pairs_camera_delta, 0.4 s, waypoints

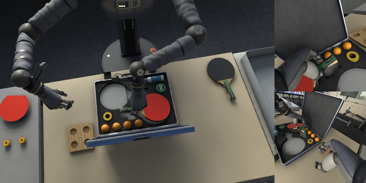R -327 35 1061, 36 11 93, 61 73 -32, 35, tips 15 22 124, 24 71 125, 6 72 125, -10 41 66, -22 39 60. L -22 88 1108, -15 46 88, -18 -88 43, 23, tips 16 -25 124, 23 -64 126, 6 -63 125, -10 -43 56, -22 -41 51. Base. Camera 1138, -2 -39 -92

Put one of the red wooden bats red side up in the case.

R: position x=+0 y=+0 z=+0 grip=+1 thumb thumb_x=+0 thumb_y=+0 thumb_z=+0 index index_x=+0 index_y=+0 index_z=+0 middle middle_x=+0 middle_y=+0 middle_z=+0 ring ring_x=+0 ring_y=+0 ring_z=+0 little little_x=+1 little_y=+0 little_z=-1 | L: position x=+3 y=+10 z=+32 rotation rx=+1.6 ry=+7.3 rz=-6.5 grip=-15 thumb thumb_x=+3 thumb_y=-32 thumb_z=-12 index index_x=-3 index_y=+19 index_z=-7 middle middle_x=-1 middle_y=+13 middle_z=-6 ring ring_x=+0 ring_y=+0 ring_z=+0 little little_x=+1 little_y=+1 little_z=+1 | base forward=+0 left=+0 turn_left=+0.0
